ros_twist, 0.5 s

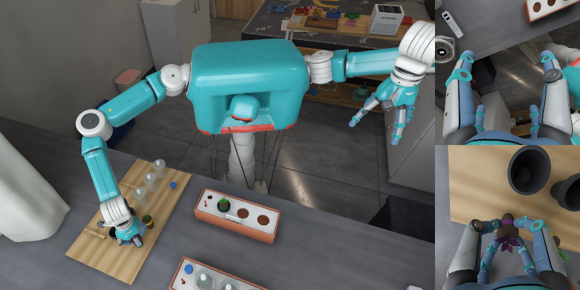R 464 -454 69, 0 0 -100, -62 79 0, 33, tips 0 -22 124, 23 0 124, 0 24 124, -24 0 124. L 389 302 501, 0 0 -100, 0 -100 0, 126, tips 0 73 123, 73 0 123, 0 -73 123, -73 0 123. Base. Camera 866 -138 967, -68 1 -73, 6 100 -4

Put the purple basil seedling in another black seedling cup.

right_twist: {linear: {x: -0.026, y: -0.060, z: 0.122}, angular: {x: 0.00, y: 0.00, z: 0.00}}
right_gripper: {position: 0.016}
right_thumb: {thumb_x: 0.000, thumb_y: 0.007, thumb_z: -0.002}
right_index: {index_x: -0.005, index_y: 0.000, index_z: -0.005}
right_middle: {middle_x: 0.000, middle_y: -0.008, middle_z: -0.004}
right_ring: {ring_x: 0.008, ring_y: 0.000, ring_z: -0.005}
left_twist: {linear: {x: 0.000, y: 0.000, z: 0.000}, angular: {x: 0.00, y: 0.00, z: 0.00}}
left_gripper: {position: 0.126}
left_thumb: {thumb_x: 0.000, thumb_y: 0.000, thumb_z: 0.000}
left_index: {index_x: 0.000, index_y: 0.000, index_z: 0.000}
left_middle: {middle_x: 0.000, middle_y: 0.000, middle_z: 0.000}
left_ring: {ring_x: 0.000, ring_y: 0.000, ring_z: 0.000}
cmd_vel: {linear: {x: 0.000, y: 0.000}, angular: {z: 0.000}}
